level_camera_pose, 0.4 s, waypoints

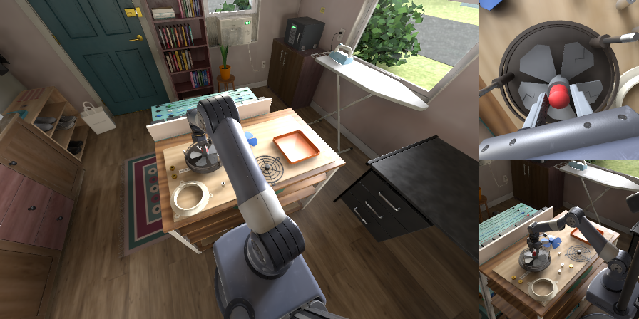R -199 675 602, 0 100 0, 31 0 -95, 41. Base. Head -22 52. Camera 796, 0 79 62, 100 0 0
R450669400500600500531500405041 B500500500 E500500

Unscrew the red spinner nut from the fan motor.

R450669401500600500446500416041 E501499
